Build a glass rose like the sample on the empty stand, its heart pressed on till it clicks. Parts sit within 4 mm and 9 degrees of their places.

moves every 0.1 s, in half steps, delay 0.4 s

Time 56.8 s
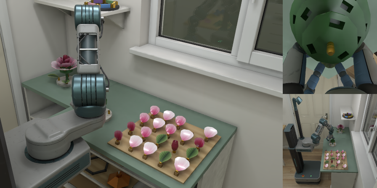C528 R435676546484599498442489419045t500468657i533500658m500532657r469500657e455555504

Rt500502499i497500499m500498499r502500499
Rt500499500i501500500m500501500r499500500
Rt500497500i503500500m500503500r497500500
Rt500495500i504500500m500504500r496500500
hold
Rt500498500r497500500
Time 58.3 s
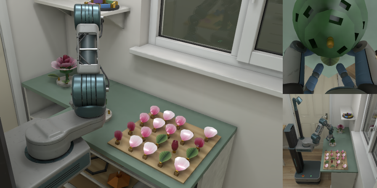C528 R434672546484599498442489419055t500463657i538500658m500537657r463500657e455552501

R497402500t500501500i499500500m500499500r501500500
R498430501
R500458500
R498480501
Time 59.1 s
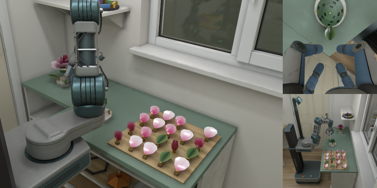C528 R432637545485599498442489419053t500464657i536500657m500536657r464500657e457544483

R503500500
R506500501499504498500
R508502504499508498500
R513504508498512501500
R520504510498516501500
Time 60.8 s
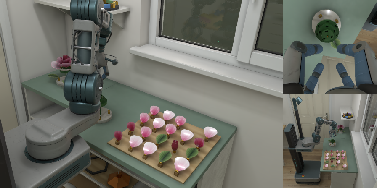C528 R449640552480598500410481461054t500464657i536500657m500536657r464500657e458544488

R549508489492554506500e498500504
R547508486492556506500e496500501
R549508482493556505500e494502499
R556510479493554505500e497502500
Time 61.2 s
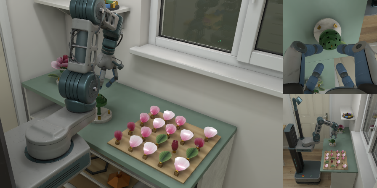C528 R460642552476597503403476502054t500464657i536500657m500536657r464500657e458544491

R567512477497550502500e503504500
R579514473498546501500e509504499
R593516465500542497500e513508498
R606520456503538493500e518510494
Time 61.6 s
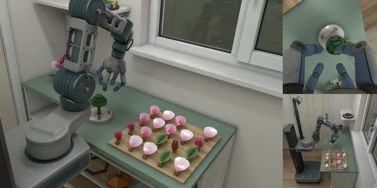C528 R471644548474596508414473542054t500464657i536500657m500536657r464500657e458544491

R611522442500534490500e521510492
R609522429499532488500e522512486
R602522419499530488500e522512482
R595522410497530490500e519514479
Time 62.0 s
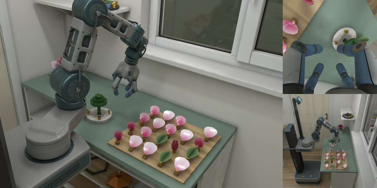C528 R490648541478596517431473567054t500464657i536500657m500537657r464500657e461546490

R584522401497528490500e516512474
R573522396496528491500e513510471
R562520394496526491500e512510469
R551520392494524492500e510510469
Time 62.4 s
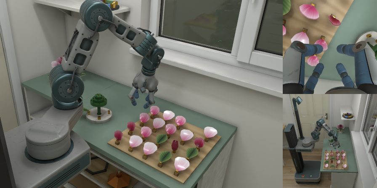C528 R512652524489597520446477581054t500464657i536500657m500537657r464500657e466549486

R540518395494522492500e502512469
R531516399493520493500e502514472
R524516407494518495500e501510470
R517514414495516496500e502510472
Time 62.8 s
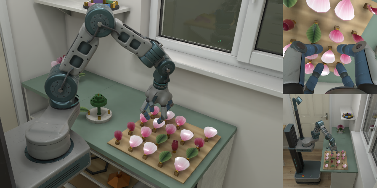C528 R526657501498598519462482591054t500464657i536500657m500537657r464500657e470551479

R510512421495514496500e501510474
R506510432495514496500e499508478
R502508444496510498500e494506482
R502506454496508498500
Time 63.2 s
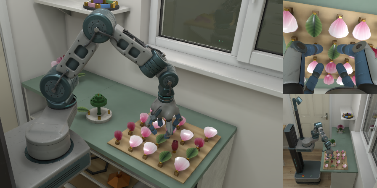C528 R532660481504599515474487596054t500464657i536500657m500537657r464500657e471554473

R501506467496506498500
R499504481
R499502491500502500500
hold
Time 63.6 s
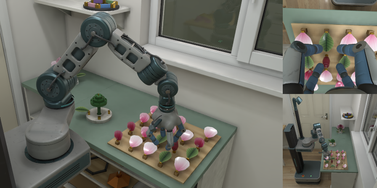C528 R532662468507599512481490598054t500464657i536500657m500537657r464500657e470555468

hold
hold
R501512502
R502526503
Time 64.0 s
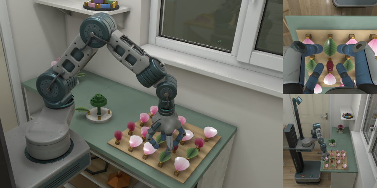C528 R532663465508599511483490598054t500464657i536500657m500537657r464500657e470555468

R502546506
R502558506
R502554506
R503540505
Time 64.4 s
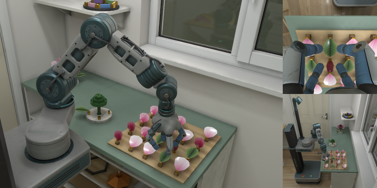C528 R532666466508599511483490598054t500464657i536500657m500537657r464500657e472556467

R502524503
R501512502
R500504500
hold
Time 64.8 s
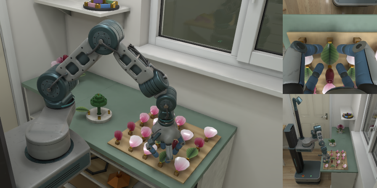C528 R533676467508599511483490598054t500464657i536500657m500537657r464500657e476560467

Rt500504500i495500500m500495500r504500500
R500500500
Rt500505500i495500500r505500500
Rt500499500i500500499m500495500r504500500
Rt500501500i497500499m500499500r501500500
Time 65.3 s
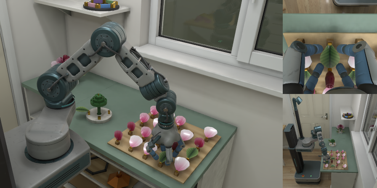C528 R533678467508599511483490598054t500464657i536500657m500536657r464500657e478562467

Rt500504498i492500497m500494498r505500498
Rt500508498i488500497m500491497r509500497
hold
Ri490500497m500492497r508500497
R500496500503500498500t500506498
R499494498507500495500
R499492498507500495500
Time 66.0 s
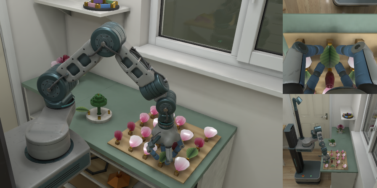C528 R533678467508599511483490598045t500467657i532500658m500531657r469500657e478562467

R499490498505500497500
R500486500
R500480500
R500480500
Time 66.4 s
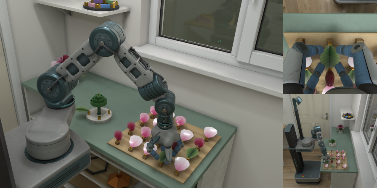C528 R533677467510599514483488598045t500467657i533500658m500531657r469500657e477561466

R500486500
R500492500
hold
hold
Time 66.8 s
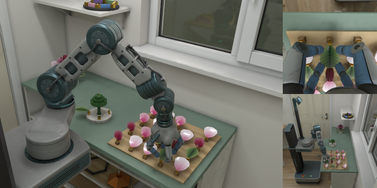C528 R533673467511598515483487598045t500467657i532500658m500531657r469500657e475559466

hold
R500490500
R500478500
R498458501
R495442503500504500500
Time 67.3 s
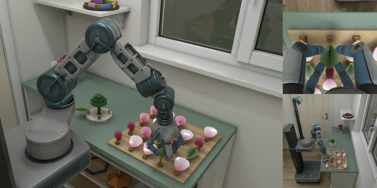C528 R533672467511598515483487598045t500467657i532500658m500531657r469500657e475559466

R483434514500512500500
R468438528501520502500
R451452542501532502500
R440468553500544500500
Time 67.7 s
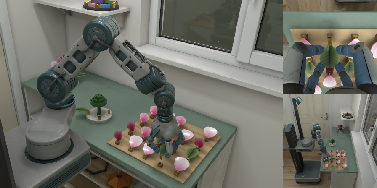C528 R533666467511598515483487598045t500467657i532500658m500531657r469500657e470555467

R433478561498554501500
R431482562500560503500
R432484563501562502500
R431484562501562502500
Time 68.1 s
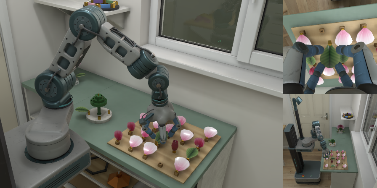C528 R525654474514598513502486599045t500467657i532500658m500531657r469500657e455548472

R429484563498562501500
R432484563498562501500
R432484563501564502500i490499496m501492497r508499497
R431484562501564502500i490499496m501492497r508499497
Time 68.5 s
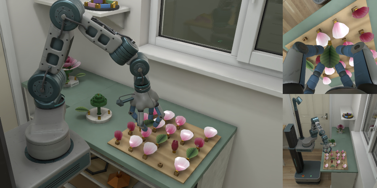C528 R511650487518598506544486589045t500467657i532500658m500531657r469500657e439544477

R430484560500562500500i490499497m501492497r508499497
R430486560500562500500i490499497m501492497r508499497
R429486558501562502500i490499497m501492497r508499497
R426486555501562502500i490499496m501492497r508499497
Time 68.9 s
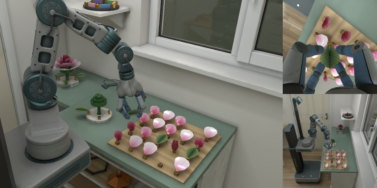C528 R496647500518598497580487559045t500467657i532500658m500531657r469500657e427543480

R422488549501562502500i490499496m501492497r507499497
R420492543501564502500i490499496m501492497r507499497e473510510
R427502532501562502500i490499497m501492497r508499497
R437516523500560500500i490499497m501492497r508499498
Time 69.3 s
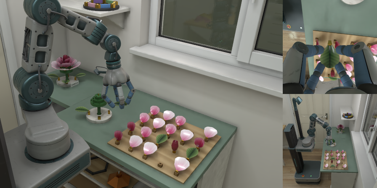C528 R481644513515598490598487517045t500467657i533500658m500531657r469500657e421543482

R460542519500554500500i490499497m501492497r508499498
R478564514501546502500i490499497m501492498r508499498
R490578507501532502500i490498497m501492498r508498498
R498582504501520502500i490498497m501492497r508498497
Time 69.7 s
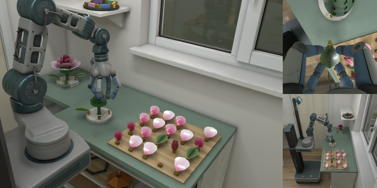C528 R464643521509598484595487472045t500467657i532500657m500531657r469500657e417545485

R501570504503510500500i490498497m501492497r508498497
R500554503i490498497m501492497r508498497
R500536500502500499500i490498497m501492497r507498497
R500524500i490498496m501492497r507498497
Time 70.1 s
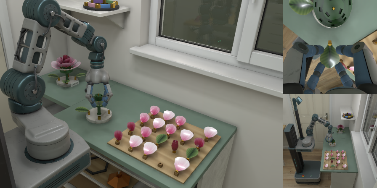C528 R459657524504598482583487445045t500467657i532500657m500531657r469500657e422549493

Ri490498496m501492497r507498497
R500502500i490498497m501493497r507498498
Ri490498497m501493497r507498498
Ri490498497m501493497r507498498
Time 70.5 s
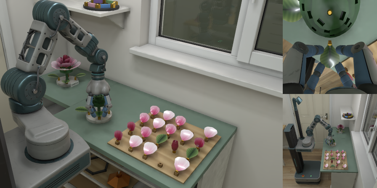C528 R459667524503598482581487443045t500467657i532500658m500531657r469500657e425552496

Ri490498497m501492498r508498498
Ri490498497m501493498r508498498
R501500502i490498497m501493498r508498498
R500504510i490498497m501492497r507498497
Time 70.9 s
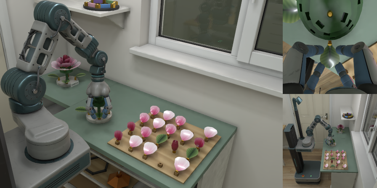C528 R459669524503598483581487443045t500467657i532500657m500531657r469500657e426552497

R496510518498500501500i490498497m501492497r507498497
R495514521i490498497m501492497r507498497
R497516520i490498497m501493498r507498498
R499514513i490498497m501493498r507498498
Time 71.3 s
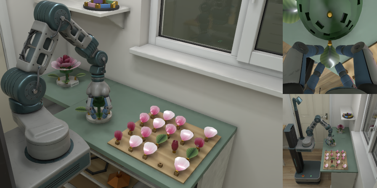C528 R459669525503598483581487443045t500467657i532500658m500531657r469500657e426553498

R499510506i490498497m501493498r507498498
R500506500i490498497m501492498r507498498
R499504498i490498497m501492498r507498498
R500504500i490498497m501492498r508498498
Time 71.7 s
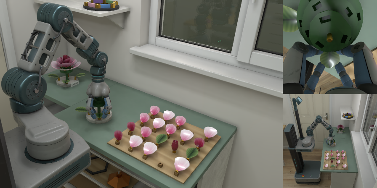C528 R459672529503598482581487443045t500467657i532500658m500531657r469500657e427555501

R500502500i490498496m501493497r508498497
Ri490498496m501492497r508498497
Ri490498496m501492497r507498497
Ri490498497m501493497r507498497
